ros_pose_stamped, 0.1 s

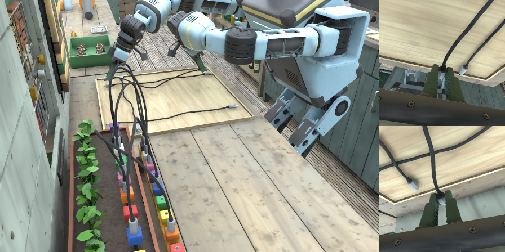R 768 -125 73, 51 -3 -86, 18 98 7, 13. L 402 -80 70, -45 1 -89, -6 -100 2, 13. Base. Camera 941 1102 577, -32 -79 -52, -92 38 0
right_pose: {position: {x: 0.7682, y: -0.1249, z: 0.0728}, orientation: {x: 0.095, y: 0.959, z: 0.009, w: 0.266}}
right_gripper: {position: 0.0133}
left_pose: {position: {x: 0.4016, y: -0.0804, z: 0.0696}, orientation: {x: 0.972, y: -0.030, z: -0.231, w: 0.001}}
left_gripper: {position: 0.0133}
base: {forward: 0.0000, left: 0.0000, turn_left: 0.000}

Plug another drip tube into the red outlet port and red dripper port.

right_pose: {position: {x: 0.7549, y: -0.1194, z: 0.1048}, orientation: {x: 0.222, y: 0.932, z: 0.066, w: 0.277}}
right_gripper: {position: 0.0002}
left_pose: {position: {x: 0.4360, y: -0.0583, z: 0.0939}, orientation: {x: 0.984, y: -0.056, z: -0.165, w: 0.033}}
left_gripper: {position: 0.0002}
